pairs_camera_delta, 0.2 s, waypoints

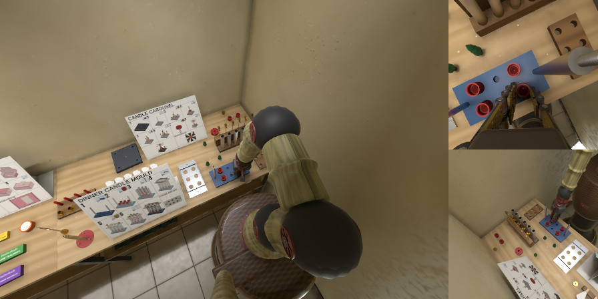R 91 129 1087, -1 34 94, 100 -3 2, 31. Base. Camera 1854, 0 -50 -86

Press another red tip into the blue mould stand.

position x=-1 y=+2 z=+3 rotation rx=-0.1 ry=+0.0 rz=+0.0 grip=+14 | base forward=+0 left=+0 turn_left=+0.0
